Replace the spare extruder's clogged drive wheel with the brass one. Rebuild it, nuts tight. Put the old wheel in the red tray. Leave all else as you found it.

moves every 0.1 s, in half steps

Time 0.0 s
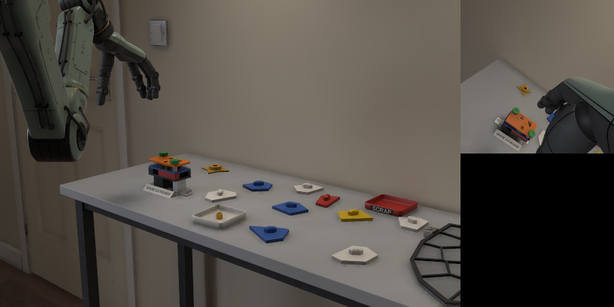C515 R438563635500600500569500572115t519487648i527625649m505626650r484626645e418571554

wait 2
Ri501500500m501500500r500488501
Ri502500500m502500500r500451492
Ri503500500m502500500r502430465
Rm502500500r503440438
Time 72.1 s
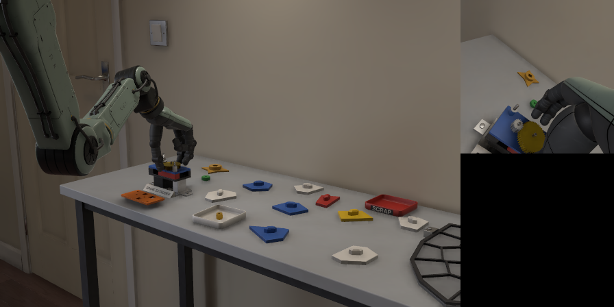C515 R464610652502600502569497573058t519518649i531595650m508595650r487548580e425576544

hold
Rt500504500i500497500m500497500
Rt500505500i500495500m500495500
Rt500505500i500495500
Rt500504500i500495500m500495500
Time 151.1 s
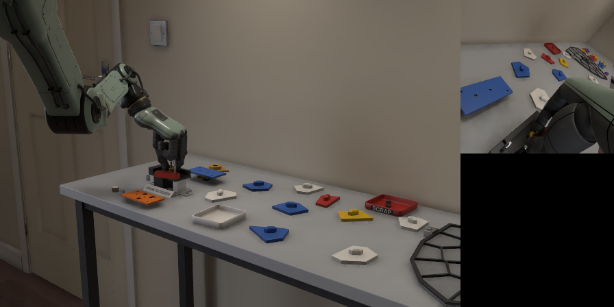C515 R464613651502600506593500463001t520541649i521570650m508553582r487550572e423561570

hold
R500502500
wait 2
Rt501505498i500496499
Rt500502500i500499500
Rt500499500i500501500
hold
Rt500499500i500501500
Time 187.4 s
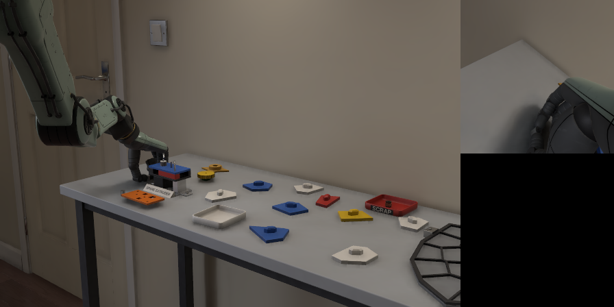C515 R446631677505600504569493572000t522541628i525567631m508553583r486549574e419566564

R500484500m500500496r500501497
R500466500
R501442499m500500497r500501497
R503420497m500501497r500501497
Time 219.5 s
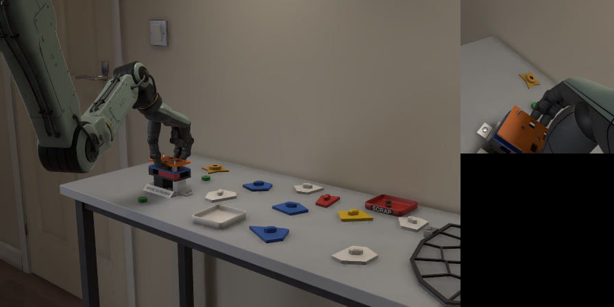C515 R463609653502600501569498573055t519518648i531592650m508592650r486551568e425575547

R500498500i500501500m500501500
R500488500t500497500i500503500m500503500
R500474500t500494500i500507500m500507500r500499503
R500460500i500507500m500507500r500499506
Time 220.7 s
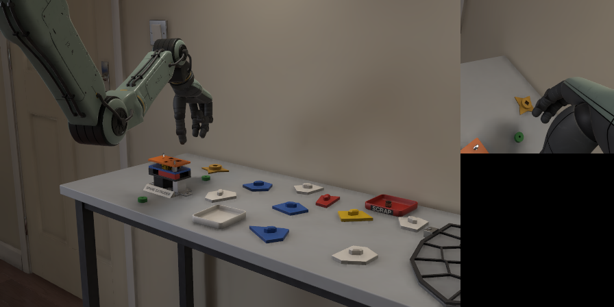C515 R478595667501600500541500591069t519512649i531600650m509600650r486548580e437565561

R543520539501466501500
R534542531501472501500
R528560525501480501500
R516560515503486500500
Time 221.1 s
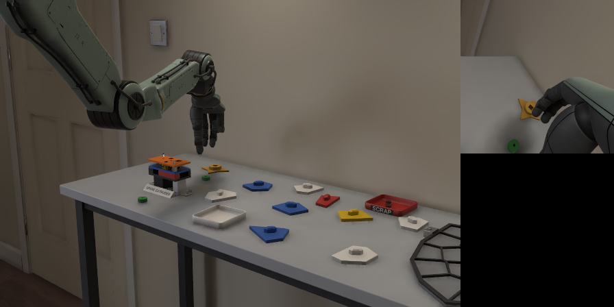C515 R485604673500600499524501597069t519512649i531600650m509600650r486548580e446558567

R507546507501488499500
R501526501
hold
hold
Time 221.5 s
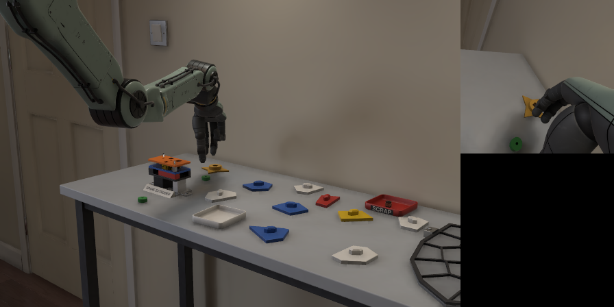C515 R486610674500600500518500598069t519512649i531600650m509600650r486548580e447557567

hold
R500506500t500502500i500498500m500498500
R500510500t500506500i500495500m500495500
R499516501t500509500i500491500m500491500
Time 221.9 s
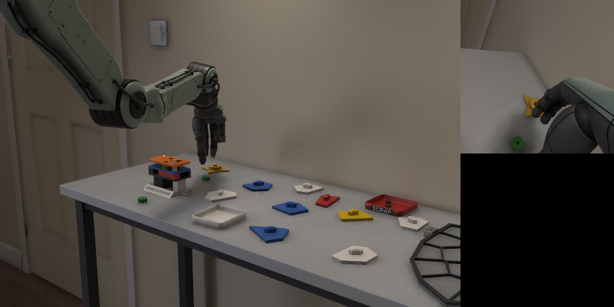C515 R486612674500600500518500598062t519516649i531596650m509597650r486548580e447557567

R499520501t500511500i500490500m500490500
R500520500t500511500i500489500m500489500
R500520500t500508500i500495500m500495500
R500524500t500502500i500496500m500495500
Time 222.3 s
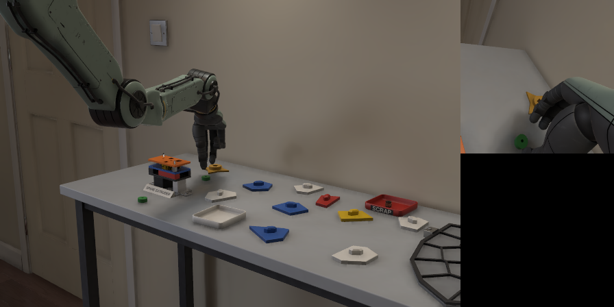C515 R486616674500600500518500598039t519527649i531586650m508586650r486548580e447557567

R500526500t500498500i500499500m500499500
R500522500t500504499i499496499m500496499r500500499
R500518500t500501500i500499500m500499500r501500500
R500516500t500503500i500498500m500498500
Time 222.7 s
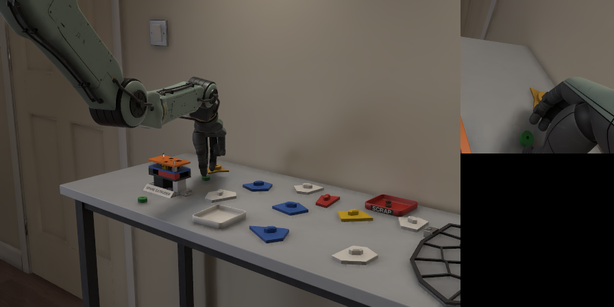C515 R486621674500600500518500598036t519528648i531583650m508583650r487548579e447557567

R500512500t501511498i500495499m499495498r500500498
R500512500t500502500i500499500m500499500r499500500
R500512500t500498500i500502500m500502500
R500510500i500504501m500504501
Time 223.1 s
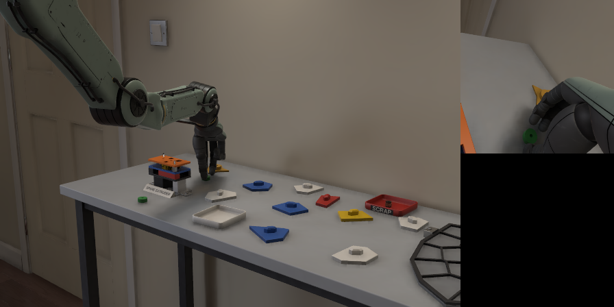C515 R486624675500600500518500598033t520531648i531582650m508582649r486548579e447556568

R500510500r500500501
R500510500
R500508500
R501506499
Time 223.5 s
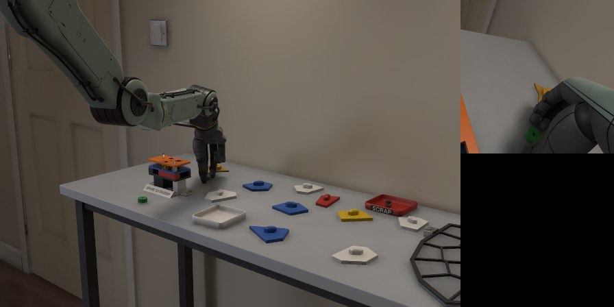C515 R486626675500600500518500598036t519529648i531584650m508584650r486548580e447556568

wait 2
R500500500
Rt500501501i500498500m500499501
Rt500504501i500495500m500496501
Ri500494500m500495500
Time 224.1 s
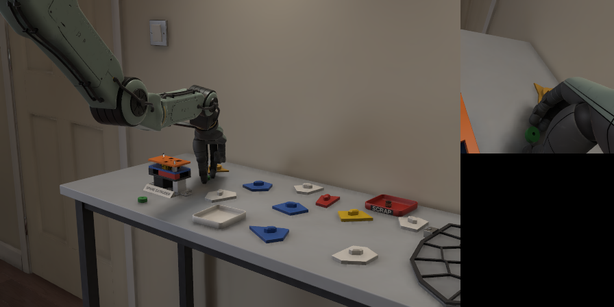C515 R486626674500600500518500598034t519529649i531582650m508583650r486548580e447556568

Rt500506500i500494500m500494500
Rt500506500i500494500m500494500
Rt500506500i500494500m500494500
Rt500506500i500494500m500494500
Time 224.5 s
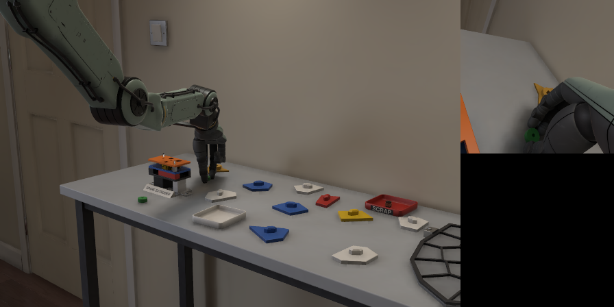C515 R486626674500600500518500598020t519535649i531574650m508574650r486548580e447556568

R500502500t500504500i500497500m500494500
Rt500501499i500499499m500494499
Rt500506498i500496499m500498499
Rt501510497i499495498m500498498r500500498
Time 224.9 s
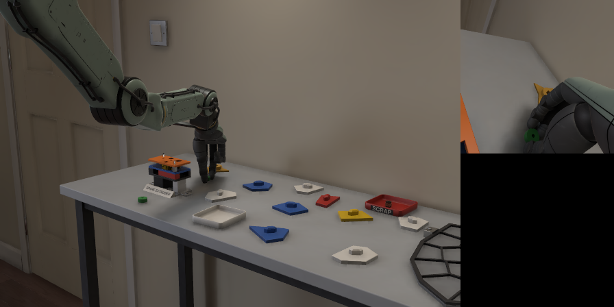C515 R486626674500600500518500598018t519535649i531573650m508571650r486548580e447556568

Rt501515497i499493499m500497498r500500496
Rt501514497i499493498m500496498
Rm500495498r500500496
Rr500500497
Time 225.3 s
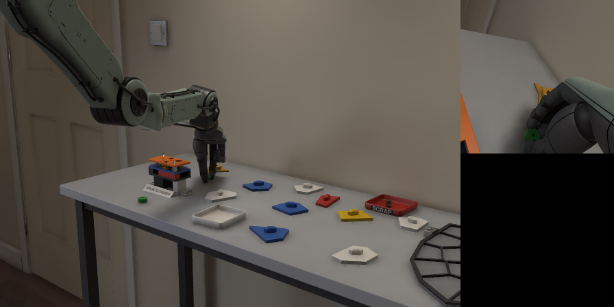C515 R486626674500600500518500598016t519537649i532572650m508572650r486548575e447556568

R500500500i498493498r500500497
R500486500500498500500r500501497
R500466500500494500500
R499442499501482501500r500501497
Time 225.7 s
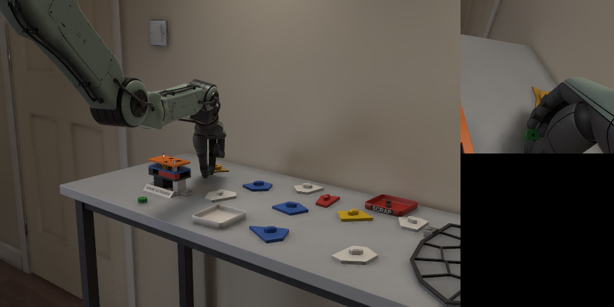C515 R486621674500600500514500599016t519537649i531573651m508572650r486549572e447557567

R494424497500472500500
R490416496500466500500t502513497r500501497
R483418495499462501500
R477430493499462501500
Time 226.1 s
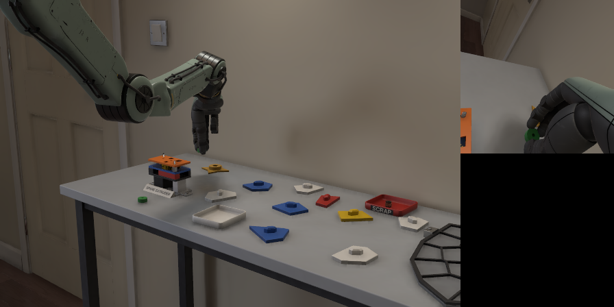C515 R483603673501600500488500599016t519537649i531573651m508572650r486550568e450555568

R472444489499462501500r500501499
R469460486499462501500
R465472485499462501500
R457484483499462501500
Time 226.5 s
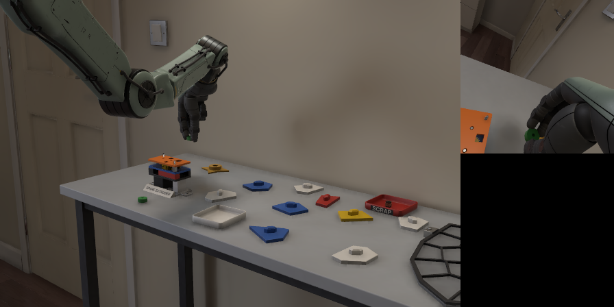C515 R476595670501600500460500592016t519537649i531573651m508572650r486551568e451552570

R451492480499462501500
R451500480499462501500
R457502483499462501500
R462502485499462501500
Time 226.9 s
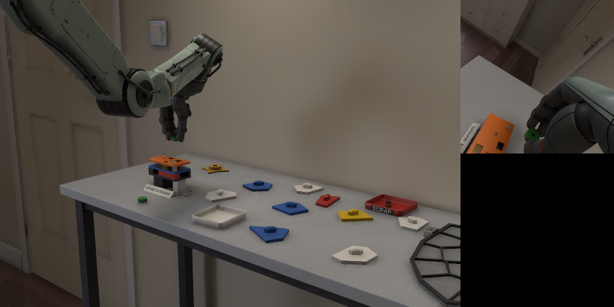C515 R465595666501600500435500576016t519538649i531573651m508572650r486551568e450552571

R468502488501466501500
R467508486500476500500
R467514486499488501500
R478510491499496501500
